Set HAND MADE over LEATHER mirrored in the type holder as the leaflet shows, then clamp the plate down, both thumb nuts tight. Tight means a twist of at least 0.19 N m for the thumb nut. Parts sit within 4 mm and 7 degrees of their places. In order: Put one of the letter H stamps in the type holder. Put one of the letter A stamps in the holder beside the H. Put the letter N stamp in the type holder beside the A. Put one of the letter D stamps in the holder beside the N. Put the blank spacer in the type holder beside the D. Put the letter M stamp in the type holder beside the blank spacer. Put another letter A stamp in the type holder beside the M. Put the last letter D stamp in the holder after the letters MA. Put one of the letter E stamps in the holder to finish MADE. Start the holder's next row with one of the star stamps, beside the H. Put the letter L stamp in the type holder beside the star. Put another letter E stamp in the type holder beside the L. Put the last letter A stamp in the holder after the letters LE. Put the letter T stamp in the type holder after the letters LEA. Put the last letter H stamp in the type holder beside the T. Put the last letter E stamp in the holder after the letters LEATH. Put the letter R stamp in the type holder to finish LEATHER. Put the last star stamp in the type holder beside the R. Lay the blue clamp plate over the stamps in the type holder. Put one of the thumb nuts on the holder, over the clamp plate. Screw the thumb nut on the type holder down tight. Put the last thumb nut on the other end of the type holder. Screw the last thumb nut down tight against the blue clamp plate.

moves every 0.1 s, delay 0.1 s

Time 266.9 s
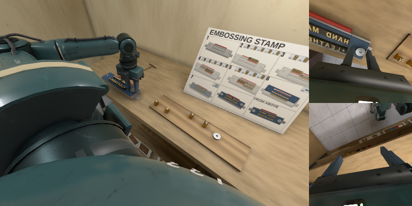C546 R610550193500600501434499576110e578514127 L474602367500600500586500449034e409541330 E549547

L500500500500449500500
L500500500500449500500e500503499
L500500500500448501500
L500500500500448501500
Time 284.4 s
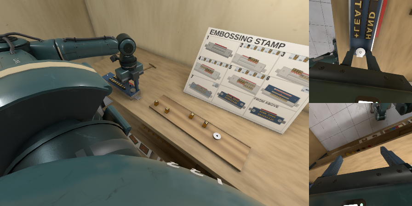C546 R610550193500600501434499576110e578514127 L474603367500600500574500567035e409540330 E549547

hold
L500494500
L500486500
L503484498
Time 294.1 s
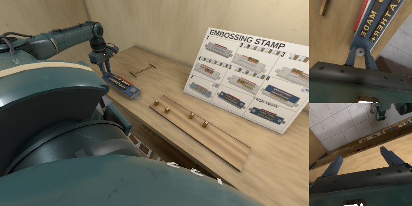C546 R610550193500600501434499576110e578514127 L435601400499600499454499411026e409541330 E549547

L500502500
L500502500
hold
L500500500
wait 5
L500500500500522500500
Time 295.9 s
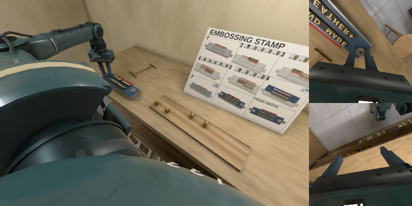C546 R610550193500600501434499576110e578514127 L435601400500600500403500523026e409540330 E549547

L501500500500554499500
L501500500500553499500e500503498
L501500500500553499500
L501500500499554500500
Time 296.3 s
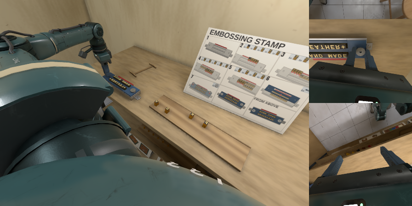C546 R610550193500600501434499576110e578514127 L435601400500600499449500586026e409540330 E549547

L501500500499554500500
L501500500499554499500
L501500500500553499500
L501500500500553499500e501502500
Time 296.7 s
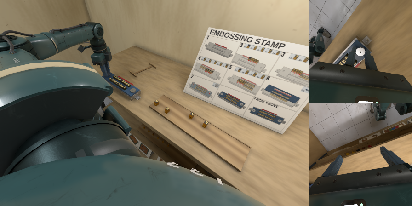C546 R610550193500600501435499576110e578514127 L435601400499600499526501596026e409540330 E549547

L501500500499554499500
L501500500499554499500
L501500500500550500510
L501500500500531500509
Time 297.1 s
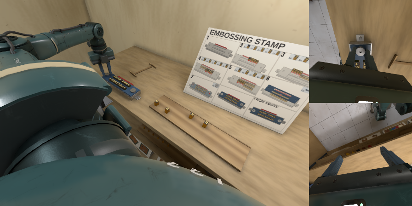C546 R610550193500600501434499576110e578514127 L435602400500600499588501548025e409540330 E549547

L500500500500511500500
hold
hold
hold
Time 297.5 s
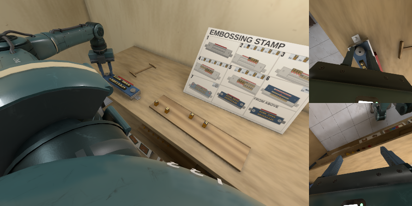C546 R610550193500600501434499576110e578514127 L435601400499600499598501522034e409540330 E549547

hold
L499501500500496500500
L499501500500478500500
L500500500500459500500e501502500
L500499500500450500500
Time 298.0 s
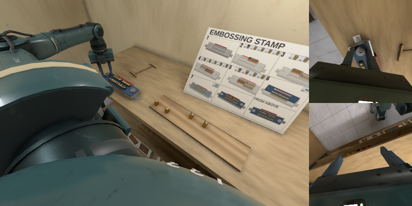C546 R610550193500600501434499576110e578514127 L435602400499600499594501535034e409540330 E549547

L500500500500449500500
L500500500500449501500
L501500500501448501500
L500500500501448501500e500503498
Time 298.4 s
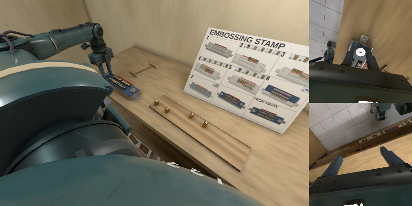C546 R610550193500600501434499576110e578514127 L435602400500600499544501590034e409540330 E549547

L499500500500448500500
L500500500500448500500
L500500500500448500500
L501500500501449500500
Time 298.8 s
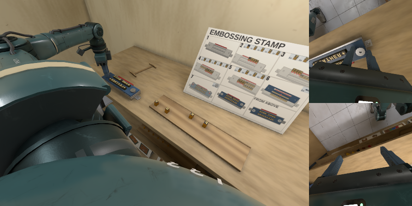C546 R610550193500600501435499576110e578514127 L435602400500600499468501595034e409541330 E549547

L500500500500449500500
L500500500500448500500
L500500500500448501500e501503499
L500500500500448501500
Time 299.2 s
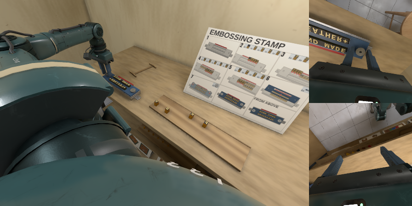C546 R610550193500600501434499576110e578514127 L435602400500600499411500545034e409540330 E549547

L500500500501448500500
L500500500501448500500
L500500500500448500500
L500500501500449500500
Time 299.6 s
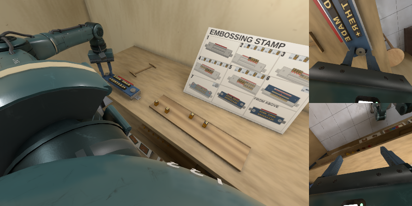C546 R610550193500600501435499576110e578514127 L435601400500600500405500469034e409540330 E549547

L500500500500449500500
L500500500500448500500e501503499
L500500500501448501500
L500500500501448501500
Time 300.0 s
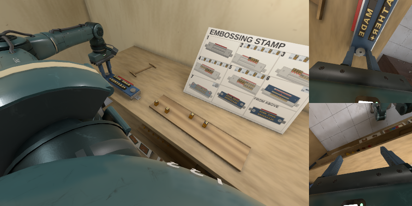C546 R610550193500600501434499576110e578514127 L435601400500600499454499411034e409540330 E549547

L500500500500448500500
L500500500500448500500
L500500500500452500500
L500500499500470500500
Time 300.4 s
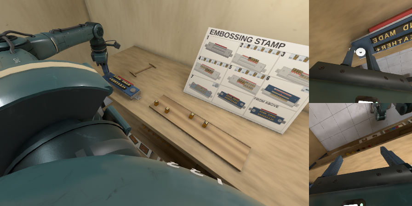C546 R610550193500600501435499576110e578514127 L435601400499600499530499405034e409540330 E549547

hold
L500500500
L500500501500500500466
hold
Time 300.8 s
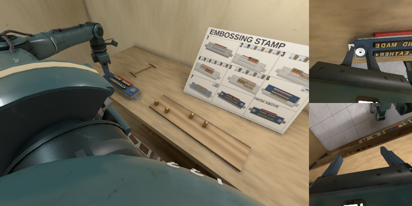C546 R610550193500600501434499576110e578514127 L435601400500600499554499416034e409540330 E549547

hold
hold
hold
hold
L500500500500522500500e500503498
